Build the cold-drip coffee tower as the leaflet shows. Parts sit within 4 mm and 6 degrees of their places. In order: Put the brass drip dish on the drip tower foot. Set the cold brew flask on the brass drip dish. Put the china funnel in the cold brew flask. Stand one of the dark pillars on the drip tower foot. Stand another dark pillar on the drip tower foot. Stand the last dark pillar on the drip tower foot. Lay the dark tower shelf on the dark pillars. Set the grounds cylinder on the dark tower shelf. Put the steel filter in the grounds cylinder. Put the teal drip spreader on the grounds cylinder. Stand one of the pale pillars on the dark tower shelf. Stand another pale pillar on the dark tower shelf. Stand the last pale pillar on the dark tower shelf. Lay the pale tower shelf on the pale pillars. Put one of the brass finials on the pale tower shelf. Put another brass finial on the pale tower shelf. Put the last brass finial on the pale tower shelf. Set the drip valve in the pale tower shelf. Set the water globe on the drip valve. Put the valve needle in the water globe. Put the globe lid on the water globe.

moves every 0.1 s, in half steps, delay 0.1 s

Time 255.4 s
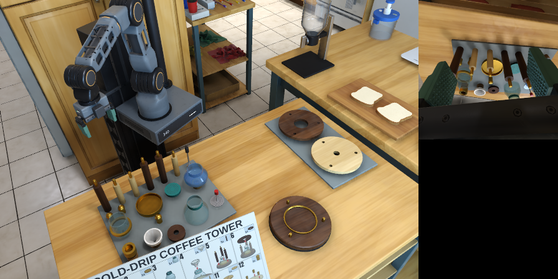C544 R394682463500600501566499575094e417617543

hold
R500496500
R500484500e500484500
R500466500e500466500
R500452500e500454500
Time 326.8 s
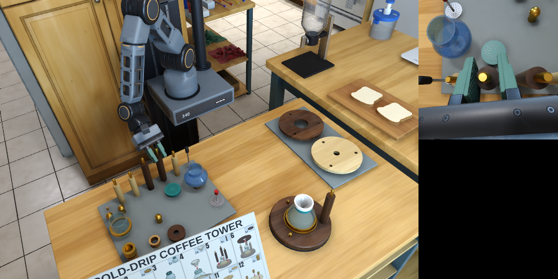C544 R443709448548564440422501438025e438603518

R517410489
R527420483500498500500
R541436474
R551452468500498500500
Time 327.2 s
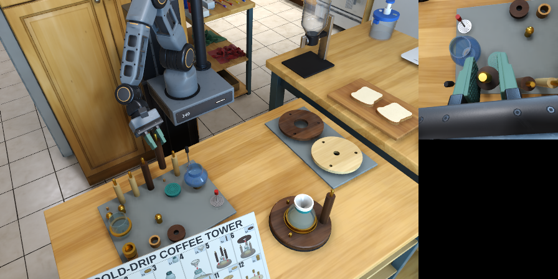C544 R446689447548564440422501438025e444596530

R566472461500496500500
R578484453
R589500447499496498500
R595508445499496498500
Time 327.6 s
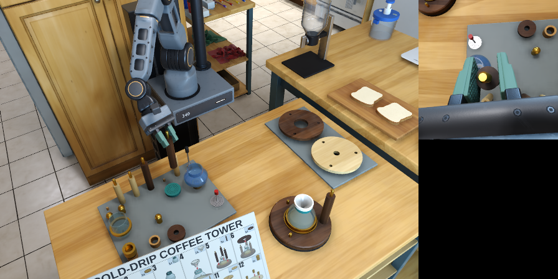C544 R457683440549565442423501436025e449596531

R598512443500496500500
R598514443500496500500
R598514443500496500500
R598514443499494498500
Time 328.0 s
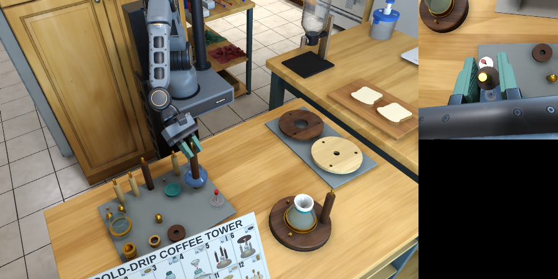C544 R477684429551565443425501434025e454599521

R598512443
R598514443500496500500
R597514441498496501500
R595514442498494501500
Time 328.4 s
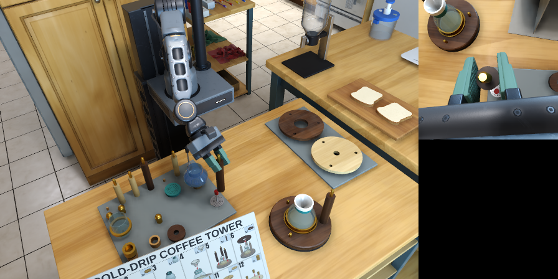C544 R497687417553564445427501432025e462606510

R596512444
R596512444500496500500
R599512441499496498500
R597514441499496498500
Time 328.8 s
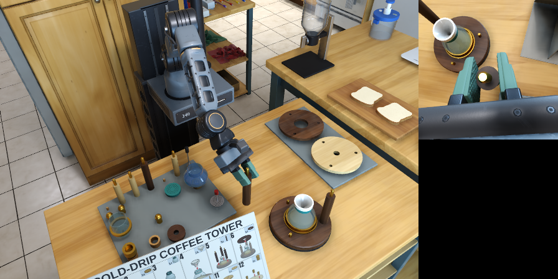C544 R520690403554565447430500429025e471616500

R597514441500496500500
R593516444500494500500
R584524448
R568534457499496498500
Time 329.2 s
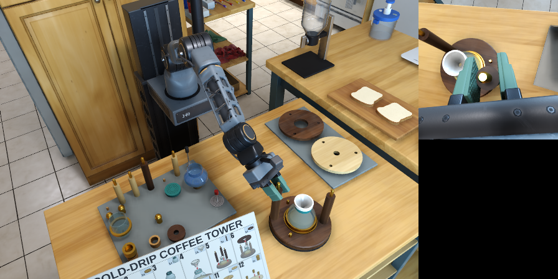C544 R537692393556565448432500427025e481633491

R541540474
R515542487
R502526496
R500512500
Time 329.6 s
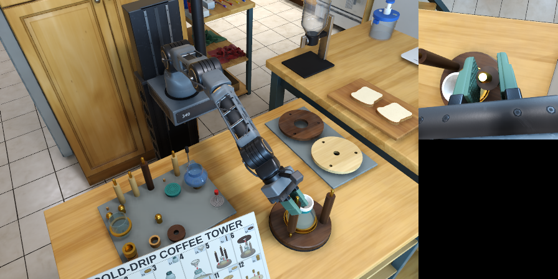C544 R550699385557565450434501425025e486651486

hold
hold
hold
hold
R499500498
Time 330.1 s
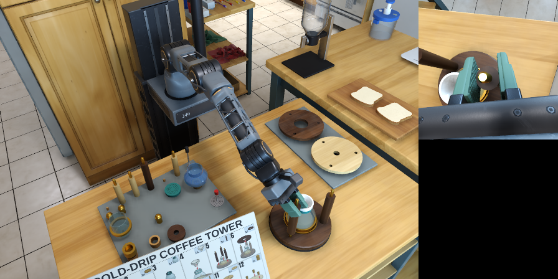C544 R550701385557564449434501425025e486651486

hold
R499500498
hold
hold
R500510503
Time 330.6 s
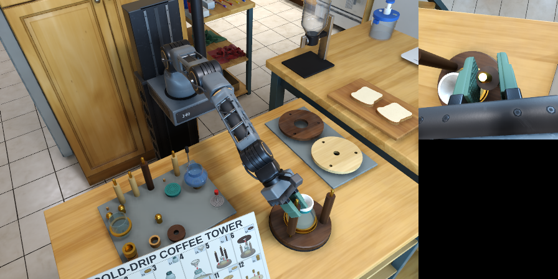C544 R550701385557564449434501425025e486652486

R501520504
R503524503501500502500
R501522502
R500522500
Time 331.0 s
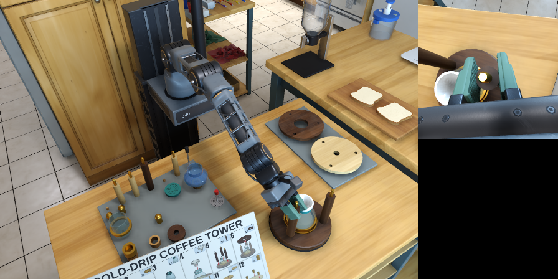C544 R550705386557565450434501425025e487653485

R498522501
R500514500
R500504500
hold
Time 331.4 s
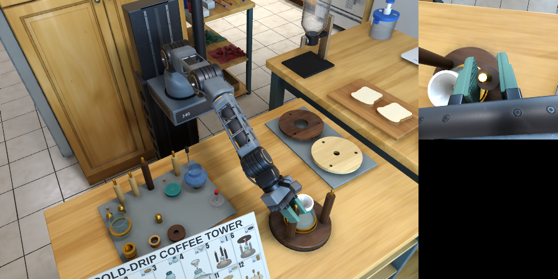C544 R550709386557565450434501425025e487655485

hold
R500500500500500500514
hold
hold
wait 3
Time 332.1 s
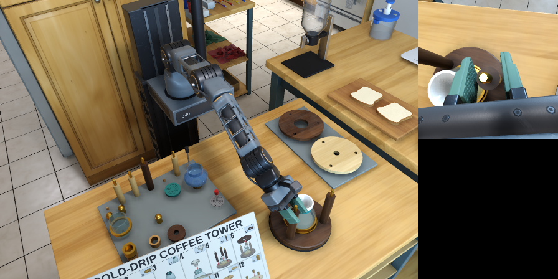C544 R550709386557565450434501425037e487655485

hold
hold
hold
R500476500
R500448500
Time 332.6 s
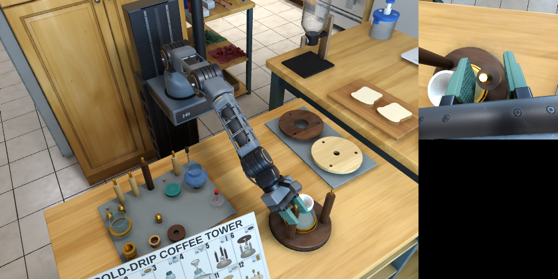C544 R550709386557565450434501425039e487655485

R500414500
R494404502501500502506
R473418512503496503500
R448448525502492506500
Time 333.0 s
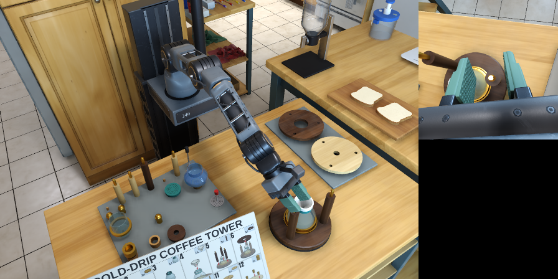C544 R550694386557565450434500425039e486648487

R421478537504490507500
R405498545505488509500
R397508548505488509500
R396510550506486511500
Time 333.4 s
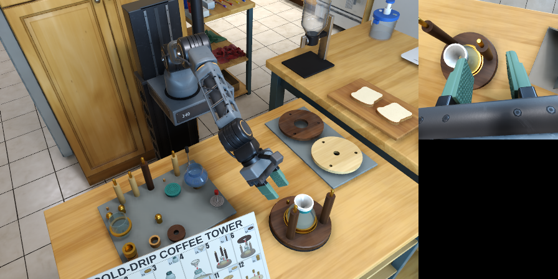C544 R535687393557569455439499421045e478631491

R397510551506486511500
R396510550506486511500
R396510550506486511500
R396508550506486511500
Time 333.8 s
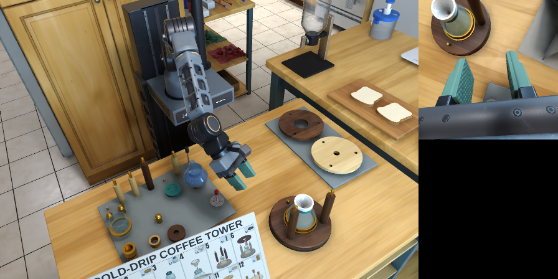C544 R514689403556574463446498416045e468619497

R396510550506488511500
R395510548506488511500
R393510549506486511500
R393508549506486511500
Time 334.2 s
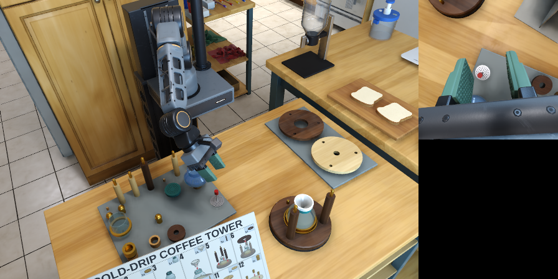C544 R492691414554579471454498411045e459612503

R394510551506486511500
R394510551506486511500
R393510549506486511500
R393508549506486511500
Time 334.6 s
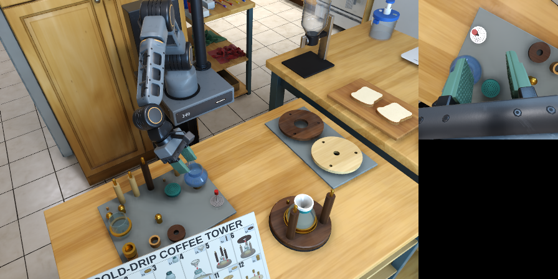C544 R471692424551584479464498407045e451608508

R393508549505486512500
R395510548505488512500
R396510547506488511500
R400510546506488511500
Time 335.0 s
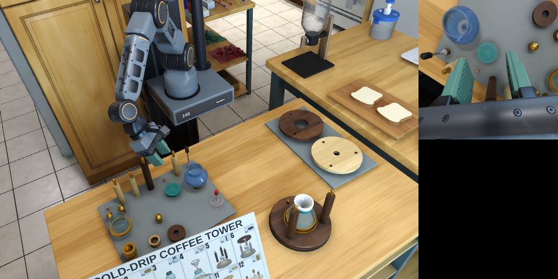C544 R447694436546588487473499404045e444606511

R420506538505490509500
R442504527502492506500
R469504513503494503500
hold
